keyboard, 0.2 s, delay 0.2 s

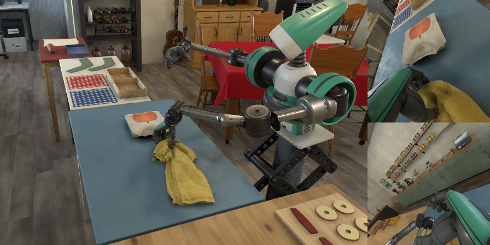R 0 414 1430, 36 18 -91, -93 0 -37, 69, tips 15 4 124, 21 89 126, 4 89 125, -13 89 122, -27 91 109. L -39 752 1246, 9 99 -10, 63 -13 -76, 45, tips 15 -17 124, 21 -77 125, 4 -77 125, -12 -78 122, -28 -79 109. Base. Camera 1596, 2 46 89, 100 -4 0

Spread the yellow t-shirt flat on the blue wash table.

L> d4 r27 s6 i1 q5 j1 z5 thumb 0 1 0
